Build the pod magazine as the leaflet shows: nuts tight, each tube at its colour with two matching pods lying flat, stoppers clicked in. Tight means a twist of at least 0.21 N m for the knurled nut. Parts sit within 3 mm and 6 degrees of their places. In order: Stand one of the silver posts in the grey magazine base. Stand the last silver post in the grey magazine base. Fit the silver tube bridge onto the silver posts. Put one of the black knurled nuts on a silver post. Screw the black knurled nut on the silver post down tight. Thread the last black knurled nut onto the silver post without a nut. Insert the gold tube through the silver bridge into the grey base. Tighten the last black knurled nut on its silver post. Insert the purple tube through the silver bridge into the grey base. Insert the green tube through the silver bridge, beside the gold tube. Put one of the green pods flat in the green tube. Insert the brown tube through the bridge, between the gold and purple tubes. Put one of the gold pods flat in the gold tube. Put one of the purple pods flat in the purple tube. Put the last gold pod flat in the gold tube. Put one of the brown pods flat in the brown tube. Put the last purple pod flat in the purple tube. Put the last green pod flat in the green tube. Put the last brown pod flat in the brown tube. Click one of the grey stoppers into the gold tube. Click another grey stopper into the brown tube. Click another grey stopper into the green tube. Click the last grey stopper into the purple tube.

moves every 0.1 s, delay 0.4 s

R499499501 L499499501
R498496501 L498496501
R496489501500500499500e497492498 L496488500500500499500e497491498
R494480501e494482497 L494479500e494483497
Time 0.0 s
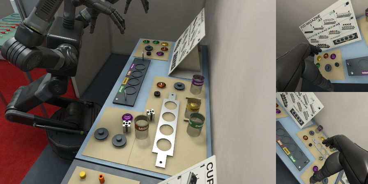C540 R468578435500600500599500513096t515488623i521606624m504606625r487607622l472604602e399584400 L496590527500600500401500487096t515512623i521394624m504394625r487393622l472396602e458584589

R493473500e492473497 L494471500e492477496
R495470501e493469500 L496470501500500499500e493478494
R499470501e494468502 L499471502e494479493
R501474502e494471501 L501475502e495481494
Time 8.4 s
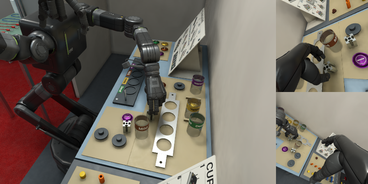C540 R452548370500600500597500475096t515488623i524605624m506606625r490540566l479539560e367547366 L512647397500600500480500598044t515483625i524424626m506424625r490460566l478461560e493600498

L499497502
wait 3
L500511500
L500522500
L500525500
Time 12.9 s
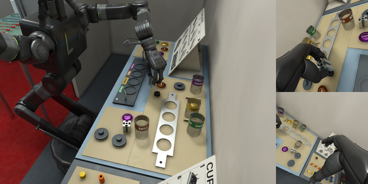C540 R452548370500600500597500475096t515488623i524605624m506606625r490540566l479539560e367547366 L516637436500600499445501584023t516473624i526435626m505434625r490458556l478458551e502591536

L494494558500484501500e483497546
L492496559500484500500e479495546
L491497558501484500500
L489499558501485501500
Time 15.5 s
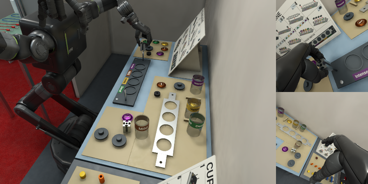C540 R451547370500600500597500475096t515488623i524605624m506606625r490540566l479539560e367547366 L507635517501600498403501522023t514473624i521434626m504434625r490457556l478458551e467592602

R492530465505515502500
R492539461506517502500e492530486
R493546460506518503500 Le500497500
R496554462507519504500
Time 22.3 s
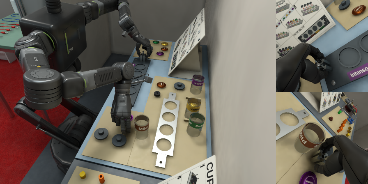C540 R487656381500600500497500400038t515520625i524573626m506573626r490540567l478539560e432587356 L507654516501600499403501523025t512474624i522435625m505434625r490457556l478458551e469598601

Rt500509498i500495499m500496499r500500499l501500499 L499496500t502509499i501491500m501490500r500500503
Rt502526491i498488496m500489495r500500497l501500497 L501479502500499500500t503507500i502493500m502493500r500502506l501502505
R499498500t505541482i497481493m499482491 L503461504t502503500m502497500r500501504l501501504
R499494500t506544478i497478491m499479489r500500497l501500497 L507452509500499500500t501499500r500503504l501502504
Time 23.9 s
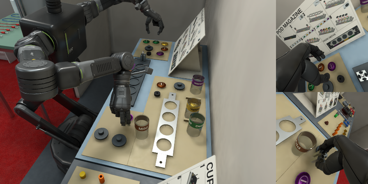C540 R487646381500600500497500400023t515528624i525566626m506566625r490540557l479540552e430579356 L524622535500600500401500513044t515483624i524423626m506424625r490460566l478460559e461591606

hold
hold
hold
hold
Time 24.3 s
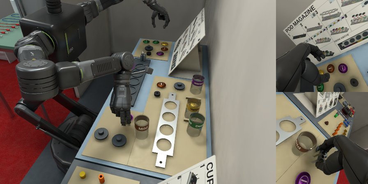C540 R487646381500600500497500400023t515528624i525565625m506566625r490541557l478541552e430579356 L533617545499600500400500508044t515483624i524423626m506424625r490460566l478460559e460591606

hold
hold
L498499499
hold
hold
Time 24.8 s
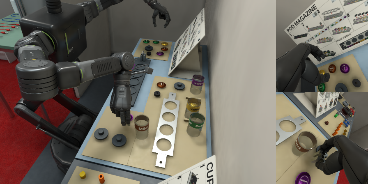C540 R487646381500600500497500400023t515528624i523566626m507566625r490543556l478542551e430579356 L534617545500600500400500508044t515483624i524423626m506424625r490460566l478460559e461591606

hold
R498481505500495500500e496486502
R498465512500490500500e493474504 Le498497500
R497464518500484500500e492475503 L498498500
R497477521500482500500
R497488522500481500500
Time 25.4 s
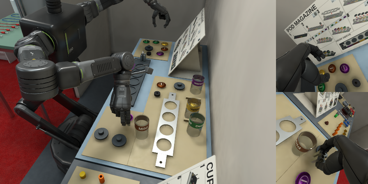C540 R487646381500600500497500400023t515528624i523566626m507566625r490543556l478542551e430579356 L533617545500600500400500508044t515483624i524423626m506424625r490460566l478460559e460591606

R498493522501480500500
R498495522501480500500t507543479
R497497522501480500500
R497498523500480499500
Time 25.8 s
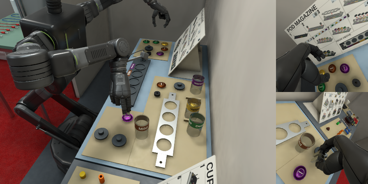C540 R486634387500600500516500401023t515528624i523566626m507566625r490543556l478542551e428571357 L533617545500600500400500508044t515483624i524423626m506424625r490460566l478460559e460590606

R497499522500480499500
R497499522500480500500
R497499522501481500500
R497499523501480500500
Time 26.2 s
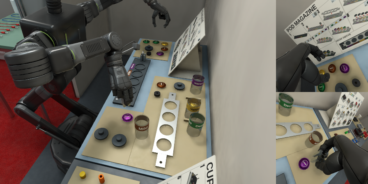C540 R486632396500600500543500410023t516528624i523566626m507566625r490543556l478542551e428570357 L533617545500600500400500508044t515483624i524423626m506424625r490460566l478460559e460590606

R497499522501480499500
R497500522501480499500
R497500521501481500500
R497501522500481500500
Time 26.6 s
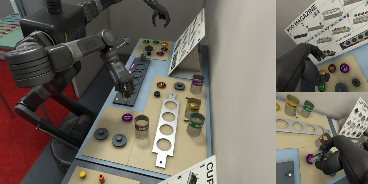C540 R485632406500600500566500425023t516528624i523566626m507566625r490543556l478542551e428570358 L533617545500600500400500508044t515483624i524423626m506424625r490460566l478460559e460590606

R498502522500481500500
R498506521501481499500
R498509519501482499500
R497507512501489500500
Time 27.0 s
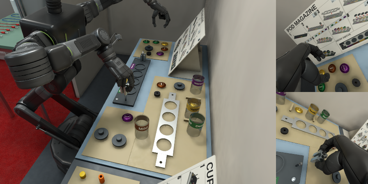C540 R484632415501600501584500446023t516528624i523566626m507566625r490543556l478542551e428571358 L533617545500600500400500508044t515483624i524423626m506424625r490460566l478460559e460590606

R498502504500495500500
R499499500
hold
hold
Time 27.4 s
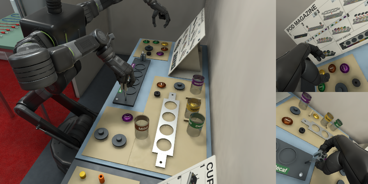C540 R484635423501600501595499469023t516528624i523566626m507566625r490543556l478542551e430572358 L533617545500600500400500508044t515483624i524423626m506424625r490460566l478460559e460590606

hold
hold
hold
R499499498
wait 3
R499502499500498500500
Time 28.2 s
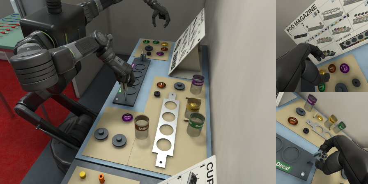C540 R484635425501600501596500474023t516528624i523566626m507566625r490543556l478542551e430573358 L533617545500600500400500508044t515483624i524423626m506424625r490460566l478460559e460590606

R499504499501496499500
R499505499
R499504499
R499504499
R499504500t505543479m498479491
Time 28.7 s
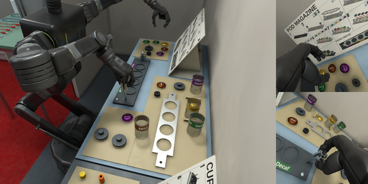C540 R484636424501600501597499474023t516528624i523566626m507566625r490543556l478542551e429573357 L533617545500600500400500508044t515483624i524423626m506424625r490460566l478460559e460590606

hold
hold
hold
R499512499500499500500
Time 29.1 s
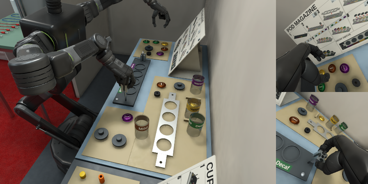C540 R484638424502600502597499477023t516528624i523566626m507566625r490543556l478542551e429575356 L533617545500600500400500508044t515483624i524423626m506424625r490460566l478460559e460590606

R500525499500498500500
R499533500500497500500t504543479
R500531500e507515500
R499524500
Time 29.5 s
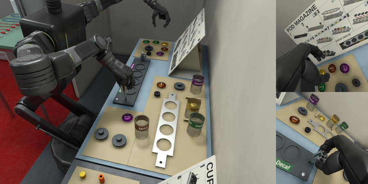C540 R484639424501600502597499477023t516528624i523566626m504565625r490543556l478542551e429575356 L533617545500600500400500508044t515483624i524423626m506424625r490460566l478460559e460590606

R499515500500499500500
R499507500
R499502499
Rt503543479
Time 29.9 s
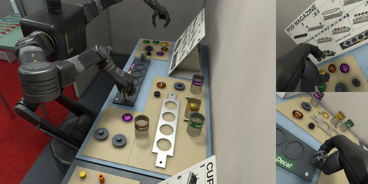C540 R484650424501600502598499480023t516528624i523566626m504565625r490543556l478542551e431582356 L533617545500600500400500508044t515483624i524423626m506424625r490460566l478460559e460590606

hold
hold
Rt501523492i499487496m501489496
R499500499500501500500t501500500i500500501m500499500
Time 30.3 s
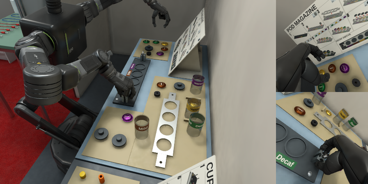C540 R484654424501600502598499481023t516528624i523566626m504565625r490543556l478542551e432584356 L533617545500600500400500508044t515483624i524423626m506424625r490460566l478460559e460589606

Rt500499500i500501500m500501500
R499500500500500500500t500499500i500502500m499502500
Rt500499500i500502500m500502500
Rt500498500i500503500m500502500
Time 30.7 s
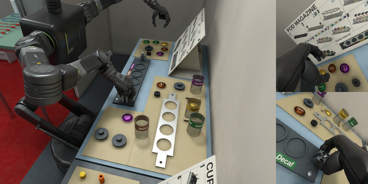C540 R484654424501600502598499481024t515527624i523566626m504566625r490543556l478542551e432584356 L533617545500600500400500508044t515483624i524423626m506424625r490460566l478460559e460589606

Rt500492500i500508500m501508500r500500503l500499503
R500497499t500492499i501508499m501509499r500499504
R499488499t500494500i501505500m502506500r500498507l501498506
R499477499t500498500i501501500l500499503
R499471500r500500503l500500503
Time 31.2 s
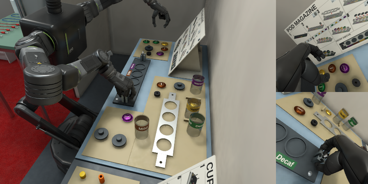C540 R484655424501600502598499480030t515524625i523569626m504568626r490543556l478542551e433584357 L533617545500600500400500508044t515483624i524423626m506424625r490460566l478460559e460589606

R499472500t500501500r500500502l500500502
R499482500r500500502
R499492499
Rr500500502l501500501
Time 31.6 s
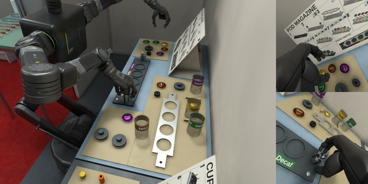C540 R484650424501600502598499480045t515516624i524576626m505576625r490541562l478540556e431582356 L533617545500600500400500508044t515483624i524423626m506424625r490460566l478460559e460589606

Rr500499501
hold
Rt500499500i500502500m500499499
Rt499493501i498509501m500490495
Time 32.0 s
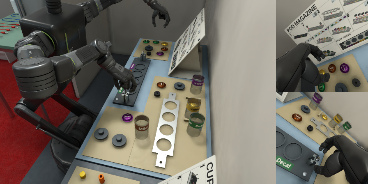C540 R484643424501600502598499480044t515517624i524576626m506576626r490541565l478540558e430578356 L533617545500600500400500508044t515483624i524423626m506424625r490460566l478460559e460589606

Rt499483501i495519501m499477480l500499501
Rt500475499i495523499m500470462
Rt501478498i494520497m501479457
Ri496511497
Ri497505498m501499488
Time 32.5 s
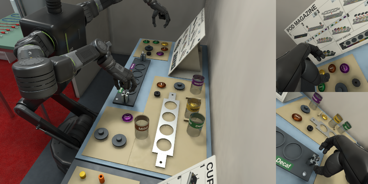C540 R484643424501600502598499480048t515513625i523582627m506570622r490540566l479540559e429578356 L533617545500600500400500508044t515483624i524423626m506424625r490460566l478460559e460589606

Rt500498499m500500496
hold
R503496497500503500500t500509501i500495501
R510490492500510500500t500515501i500490501
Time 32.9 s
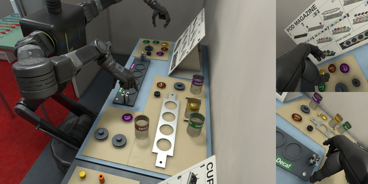C540 R484643424501600502598499480070t515489623i516605624m506544577r490540566l479539560e429578356 L533617545500600500400500508044t515483624i524423626m506424625r490460566l478460559e460589606

R516488487500516500500t500516499i500488501
R519491485500519500500t500513492e510491508
R519494485500520500500t500513484i499492491
R519496485500520500500t500510485i499491486
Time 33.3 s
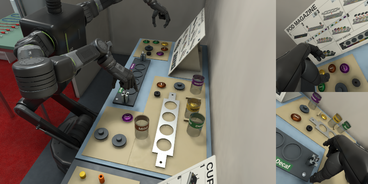C540 R485642424501600502597499478064t515493624i516600626m506544575r490540566l479539560e430578356 L533617545500600500400500508044t515483624i524423626m506424625r490460566l478460559e460589606

R519497485500520500500t501510490i501490483
R519497485500519500500t501511496i502490489
R518497485500519500500t501508498i502490495
R518497484499519500500i501490499
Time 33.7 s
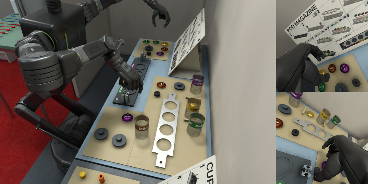C540 R492639418501600502588500453037t516512613i515586622m506544575r490540566l479539560e433575359 L533617545500600500400500508044t515483624i524423626m506424625r490460566l478460559e460589606

R518498485499519500500t500500499i500495500
R519498485500519500500t500499500i500497500
R519498485500519500500
R518497484500519500500t500501501
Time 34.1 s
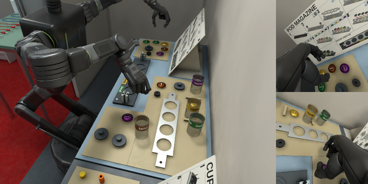C540 R500638412501600502572500431020t517523606i517573608m506544575r490540566l479539560e438574363 L533617545500600500400500508044t515483624i524423626m506424625r490460566l478460559e460589606

R517497485499519500500t500504499i501495498m500500499r500501499l500500499
R518497485499520500500t500502500i500499500r500501500l501500500
R518498485500520500500t500503499i500497499e515500515
R519498484500519500500t500500501i499502501r500500501e514500515
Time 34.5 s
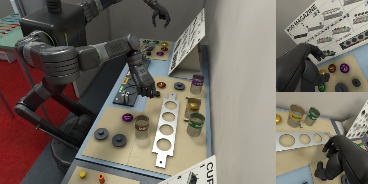C540 R508638406501600501552500414018t517523606i517569608m506544575r490540566l479539560e444575367 L533617545500600500400500508044t515483624i524423626m506424625r490460566l478460559e460589606

R519499484500519500500i500502500m500500501
R518499485500519500500
R518503485500519500500i500501500
R518508484499519500500
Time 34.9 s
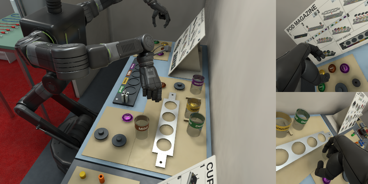C540 R516637400500600501526501404014t517526606i517566607m506544574r490541566l479539560e449575372 L533617545500600500400500508044t515483624i524423626m506424625r490460566l478460559e460589606

R518516485499519500500
R517527486499518500500
R514539488500514499500
R508548492500509499500
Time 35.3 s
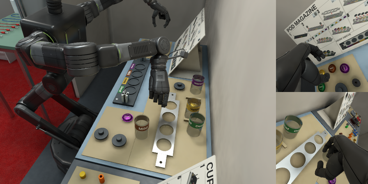C540 R524638394500600501500501400015t517526607i517568607m506544575r490540566l479539560e455577378 L533617545500600500400500508044t515483624i524423626m506424625r490460566l478460559e460590606

R502542496
R499521499
hold
hold
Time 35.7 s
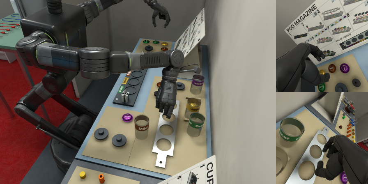C540 R530651389500600500477500403015t517526607i517568608m506544575r490540566l479539560e463585386 L533617545500600500400500508044t515483624i524423626m506424625r490460566l478460559e460590606

R499499500
R499501500
R497507500
R495513500
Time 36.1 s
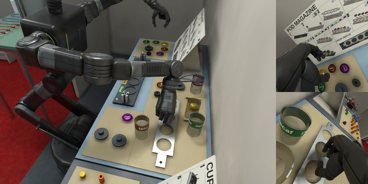C540 R531659388500600500476500403015t517526607i517568608m506544575r490540566l479539560e464592388 L533617545500600500400500508044t515483624i524423626m506424625r490460566l478460559e460590606

R496516500
R498515500
R499510500
hold
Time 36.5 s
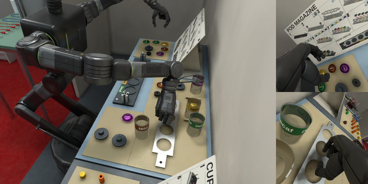C540 R530661389500600500476500403015t517526607i517568608m506544575r490540566l479539560e464592388 L533617545500600500400500508044t515483624i524423626m506424625r490460566l478460559e460590606

hold
Rt501503500i500498501
R499501500500501500500t501505500i501496501
hold
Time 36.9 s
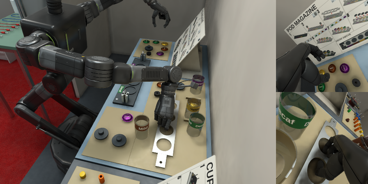C540 R530666389500600500476500403015t517526607i517568607m506544575r490540566l479539560e465595388 L533617545500600500400500508044t515483624i524423626m506424625r490460566l478460559e460590606

Ri500495500
Ri500495500
Rt500501500
Rt500502500i500501500
R498500500501499500500t500503500
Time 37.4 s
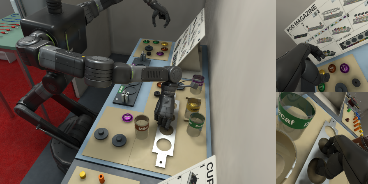C540 R530666389500600499475500403010t518530606i518565607m506544575r490540566l479539560e465595388 L533617545500600500400500508044t515483624i524423626m506424625r490460566l478460559e460590606

Rt500503500
Rt500503500
Rt500502498i500497499m500500499
R499500499t501511494i502488495m500500497r500500497l500500498
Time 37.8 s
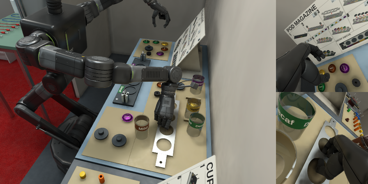C540 R530666389500600499475500403006t518532606i518562607m506544575r490540566l479539560e465595388 L533617545500600500400500508044t515483624i524423626m506424625r490460566l478460559e460590606

Rt502519488i504481489l500500497
R499500500500500500500t503521487i504480488m500500497r500500497
R499499500t503522486i505479487m500500497r500500497l501500497
R499498500m500500497r500500497
R499497500m500500497r500500497l501500498
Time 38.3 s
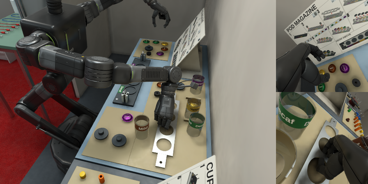C540 R530666389500600500476500403004t518534606i518562607m506544573r490540565l479539559e464595388 L533617545500600500400500508044t515483624i524423626m506424625r490460566l478460559e460590606

R499495500m500500497r500500497l500500498
R499493500
R499490499t503522485m500500497r500501497l500500498
R499487499
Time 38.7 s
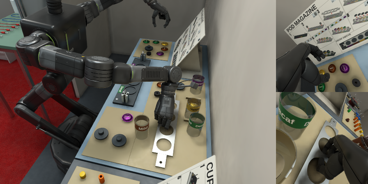C540 R530666389500600500476500403003t518535606i518562607m506544569r490540561l480539555e464595388 L533617545500600500400500508044t515483624i524423626m506424625r490460566l478460559e460590606

R499485499m500500497l500501498
R499480499
R499478499m500501498r499501499
R499483499
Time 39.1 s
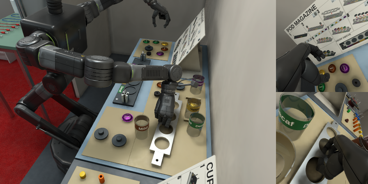C540 R530664389500600500476500403003t519535607i518561608m506544566r491540558l479539553e464594388 L533617545500600500400500508044t515483624i524423626m506424625r490460566l478460559e460590606

R498493500r499501499l500501500
hold
hold
hold
